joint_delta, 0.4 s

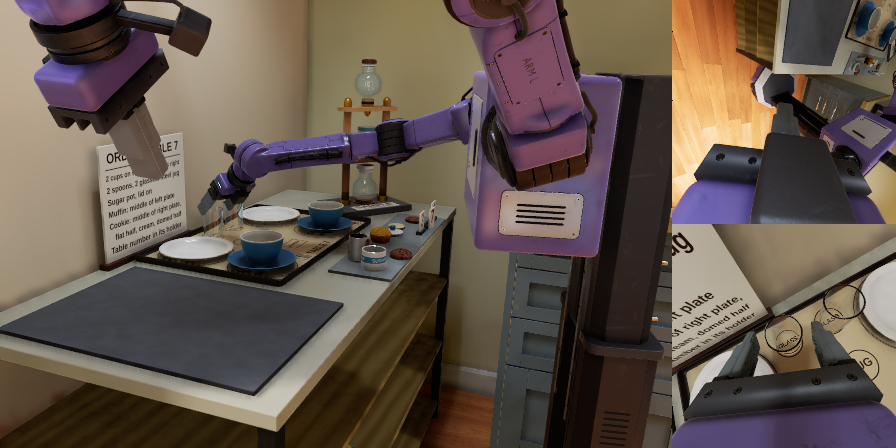R joints 64 44 110 61 -130 -64 -98, 736 -448 90, 62 -39 -69, -55 -84 -2, 73. L joints 161 46 -4 66 31 -124 11, 458 481 368, -7 -53 -85, -22 -82 53, 0. Torso joints 738. Base. Camera 201 1000 464, 15 -95 -26, -99 -16 2

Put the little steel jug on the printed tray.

R462655561752737320642491 L500500500499501499501501
